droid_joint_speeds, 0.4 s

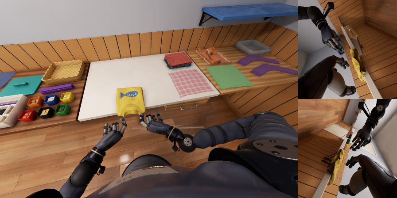R joints 36 57 -101 137 -65 -48 22, 370 -71 843, 98 8 -19, -7 99 9, 64, tips 15 8 125, 23 87 126, 6 87 126, -10 40 66, -22 39 60. L joints -38 33 -20 139 -5 -6 -63, 360 121 842, 98 4 -18, -6 99 -9, 64, tips 15 -8 125, 24 -87 126, 6 -87 126, -10 -40 66, -21 -39 59. Torso joints 629. Base. Head -11 53. Camera 122 -15 1331, 59 -12 -80, -20 -98 0

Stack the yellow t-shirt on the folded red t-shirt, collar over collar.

[-0.10, 0.06, 0.07, -0.11, -0.41, 0.11, 0.73, 0.22, 0.000, 0.000, 0.000, 0.000, 0.000, 0.000, 0.000, 0.000, 0.000, 0.000, 0.000, 0.000, 0.000, 0.000, 0.000, -0.05, -0.10, 0.05, -0.16, 0.13, 0.38, 0.16, 0.23, 0.000, 0.000, 0.000, 0.000, 0.000, 0.000, 0.000, 0.000, 0.000, 0.000, 0.000, 0.000, 0.000, 0.000, 0.000, 0.000, 0.000, 0.000, 0.000, 0.00, 0.00]
